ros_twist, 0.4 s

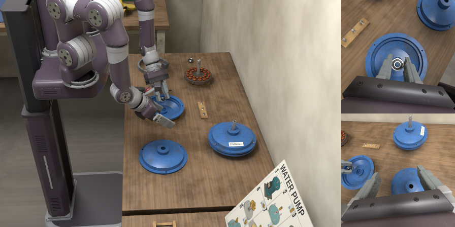R 357 -246 169, 67 25 -70, 35 -94 0, 94. L 369 8 76, 26 -53 -81, -90 -44 -1, 31. Base. Camera 261 -1403 1080, 8 79 -61, 100 -9 2

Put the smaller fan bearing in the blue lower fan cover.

right_twist: {linear: {x: 0.001, y: 0.000, z: 0.000}, angular: {x: 0.00, y: 0.00, z: 0.00}}
right_gripper: {position: 0.094}
left_twist: {linear: {x: 0.014, y: -0.021, z: -0.072}, angular: {x: -0.01, y: 0.00, z: 0.02}}
left_gripper: {position: 0.021}
cmd_vel: {linear: {x: 0.000, y: 0.000}, angular: {z: 0.000}}
